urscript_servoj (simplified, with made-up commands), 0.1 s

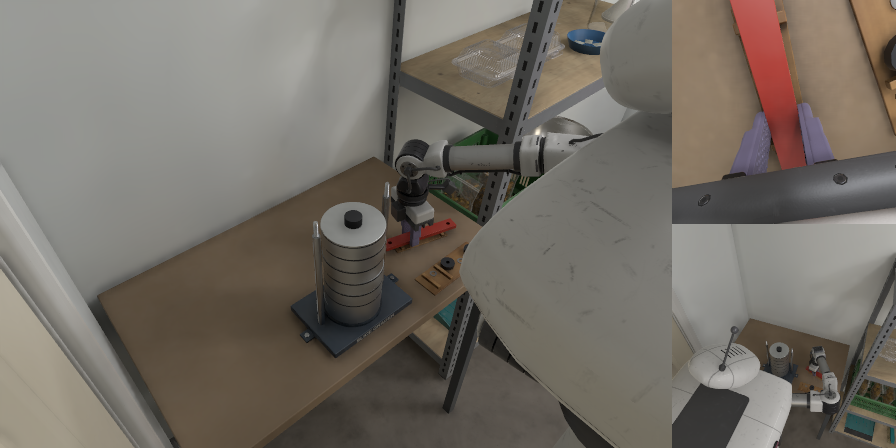R joints 81 97 -106 110 -91 76 -47, 645 -230 21, -2 -6 -100, -97 25 1, 27. Torso joints 676. Base. Camera 116 394 809, 58 -44 -68, -62 -79 -2
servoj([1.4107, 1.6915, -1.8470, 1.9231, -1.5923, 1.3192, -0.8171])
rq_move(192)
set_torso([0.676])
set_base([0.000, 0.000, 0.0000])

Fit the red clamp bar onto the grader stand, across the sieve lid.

servoj([1.4159, 1.7059, -1.8297, 1.9295, -1.5745, 1.3303, -0.8196])
rq_move(254)
set_base([0.000, 0.000, 0.0001])
